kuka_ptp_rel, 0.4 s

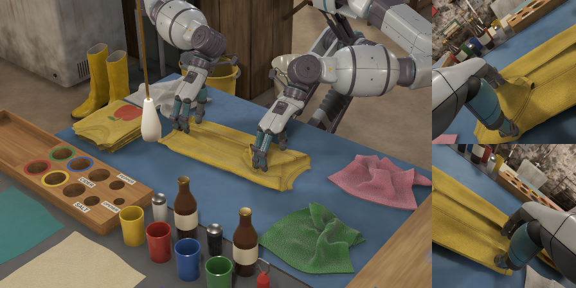R joints 119 15 -90 99 44 -76 74, 761 196 825, 7 2 -100, 96 28 7, 49, tips 21 22 154, 30 91 155, 6 91 154. L joints 59 78 -24 119 48 -69 54, 689 479 824, 6 2 -100, -96 -27 -6, 102, tips 21 5 153, 30 -117 155, 5 -118 155. Torso joints 291. Base. Camera 1669 1528 1805, -50 -67 -55, -79 62 -3

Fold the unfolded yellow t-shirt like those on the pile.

R: GRIP(47.7)
R: SET_thumb({thumb_x 0.2, thumb_y 2.6, thumb_z -0.2})
L: PTP_REL {A1 0.70, A2 -0.93, A3 -0.17, A4 -0.90, A5 0.00, A6 -0.43, A7 -0.94}
L: GRIP(114.1)
L: SET_thumb({thumb_x -0.2, thumb_y 4.7, thumb_z -0.9})
L: SET_index({index_x 0.1, index_y -4.9, index_z -0.5})
L: SET_middle({middle_x 0.4, middle_y -5.1, middle_z -0.6})
